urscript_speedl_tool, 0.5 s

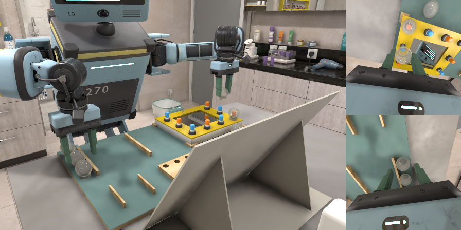R -240 339 588, 0 100 0, -77 0 -63, 57. L 196 282 964, 0 100 -1, -78 0 -63, 42. Base. Camera 420, 0 37 93, 100 0 0

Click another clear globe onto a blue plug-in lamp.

speedl(in_tool([0.000, 0.000, 0.000, 0.00, 0.00, 0.00]), a=5) # right
rq_move(124) # right
speedl(in_tool([-0.016, 0.000, 0.044, 0.00, 0.01, -0.01]), a=5) # left
rq_move(183) # left
set_base([0.000, 0.000, 0.000])
